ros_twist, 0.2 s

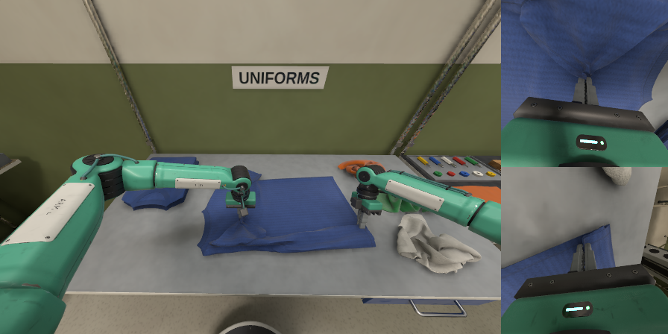R 505 -444 827, -43 0 -90, -90 0 43, 3. L 549 37 830, -1 1 -100, 0 100 1, 2. Base. Head 0 40. Camera 141 -2 1435, 76 0 -65, 0 -100 0

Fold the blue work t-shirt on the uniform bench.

right_twist: {linear: {x: 0.000, y: 0.000, z: 0.009}, angular: {x: 0.00, y: -0.04, z: 0.00}}
right_gripper: {position: 0.002}
left_twist: {linear: {x: -0.014, y: 0.001, z: 0.032}, angular: {x: 0.00, y: 0.00, z: 0.00}}
left_gripper: {position: 0.000}
cmd_vel: {linear: {x: 0.000, y: 0.000}, angular: {z: 0.00}}
head: {pan: 0.00, tilt: 0.00}
